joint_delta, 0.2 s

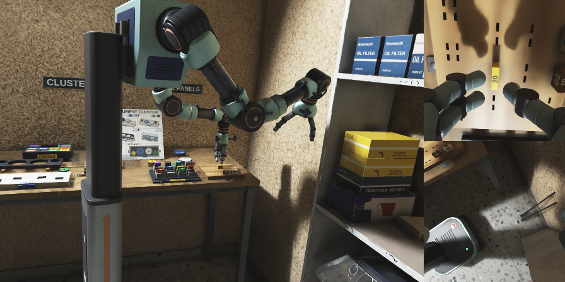R joints 38 -1 80 26 -110 43, 609 -131 316, 9 42 -90, 85 -50 -15, 126, tips 0 -75 146, 12 74 147, -12 74 147. L joints 24 7 60 6 -85 76, 539 304 70, -1 1 -100, -18 -98 -1, 17, tips 0 17 145, 12 -17 147, -12 -17 147. Torso joints 945. Base. Camera -286 -1057 561, 48 85 -24, 88 -47 7

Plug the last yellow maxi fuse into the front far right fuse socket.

L502502489506514497501t500500500i500500500m500500500 B500500500
